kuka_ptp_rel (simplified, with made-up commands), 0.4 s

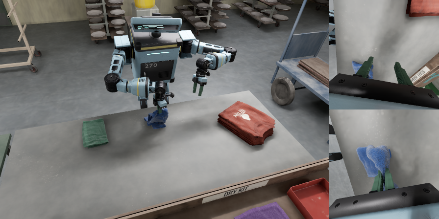R joints 98 24 -88 97 85 -91 151, 454 -72 955, -5 0 -100, 98 21 -5, 6. L joints 99 63 -79 133 78 -79 -9, 410 217 1034, 30 -19 -93, 94 21 26, 60. Torso joints 477. Base. Camera 1590 -373 2004, -72 21 -66, 26 96 3

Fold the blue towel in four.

R: PTP_REL {A1 -2.05, A2 -4.26, A3 -0.84, A4 -11.10, A5 -1.18, A6 1.51, A7 -6.85}
R: GRIP(5.6)
